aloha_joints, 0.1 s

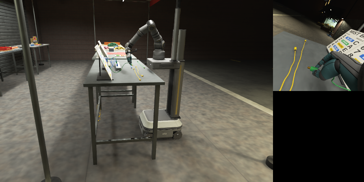R joints -51 40 -55 121 -91 -74 68, 396 154 916, -25 22 -94, 48 87 8, 1, tips 13 32 104, 13 52 105, 6 38 53. Torso joints 577. Base. Camera 621 1943 1203, -15 -94 -31, -99 15 2
[-0.897, 0.699, -0.956, 2.108, -1.586, -1.296, 1.184, 0.01, 0.013, 0.032, 0.104, 0.013, 0.052, 0.105, 0.006, 0.038, 0.053, 0.577, 0.000, 0.000, 0.000]

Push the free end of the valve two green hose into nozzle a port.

[-0.951, 0.625, -1.063, 2.147, -1.568, -1.152, 0.928, 0.00, 0.015, 0.051, 0.096, 0.016, 0.033, 0.098, 0.006, 0.038, 0.053, 0.577, 0.000, 0.000, 0.000]
